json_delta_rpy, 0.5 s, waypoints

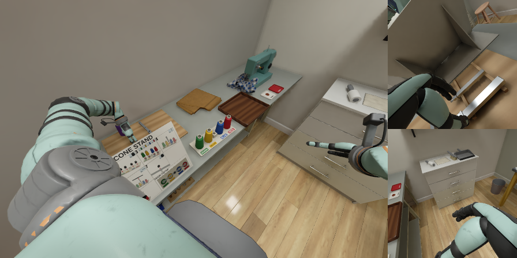R 469 -167 340, 45 59 -67, 49 -79 -36, 81, tips 13 -10 103, 18 89 104, 3 90 105. L 261 593 79, -1 0 -100, 21 98 0, 42, tips 13 -12 104, 18 -67 106, 3 -67 105. Base. Head 32 47. Camera 81 45 683, 55 36 -76, 53 -85 -2

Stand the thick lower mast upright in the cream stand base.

{"right": {"position": {"x": 0.8, "y": -0.6, "z": -0.5}, "rotation": {"roll": 0.1, "pitch": 0.0, "yaw": 0.0}}, "left": {"position": {"x": -1.4, "y": 1.2, "z": -11.1}, "rotation": {"roll": -0.1, "pitch": 0.0, "yaw": 0.0}, "thumb": {"thumb_x": 0.1, "thumb_y": 0.3, "thumb_z": 0.0}, "index": {"index_x": 0.0, "index_y": 0.2, "index_z": -0.8}, "middle": {"middle_x": 0.0, "middle_y": -0.4, "middle_z": 0.0}}, "base": {"forward": -0.1, "left": 0.1, "turn_left": 0.0}}
